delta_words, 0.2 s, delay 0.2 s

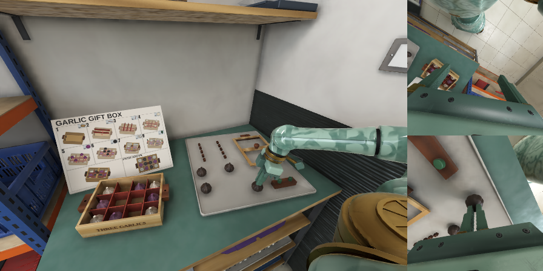R 217 471 423, -21 98 2, -13 0 -99, 7. L -260 117 -23, 0 100 0, -76 0 -65, 110. Base. Head -40 32. Camera 534, 0 53 85, 100 0 0

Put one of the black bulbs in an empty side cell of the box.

R left 34 up 55 near 1 cw 2 close 7 L right 0 B500500500
